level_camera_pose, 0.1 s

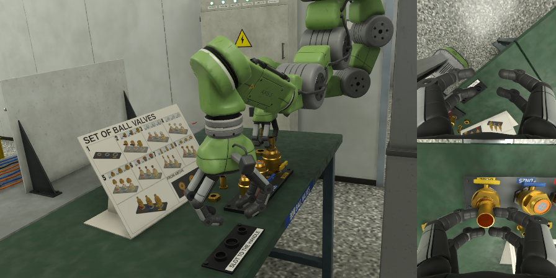R 164 421 1254, 0 100 0, -45 0 -89, 20, tips 18 -19 131, 18 17 131, -18 10 128, -18 -10 128. L 13 321 592, 0 100 0, -94 0 -33, 37, tips 19 27 130, 18 -26 131, -18 -26 130, -18 26 131. Base. Camera 532, -2 29 96, 100 8 0
R541605563500600500455500411020t500500500i500500500m500500500r500500500 L503580398500600500406500467037t500500500i500500500m500500500r500500500 B500500500

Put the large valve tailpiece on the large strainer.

R541606563500600500455500411005t500504498i500492497 Lt500499500
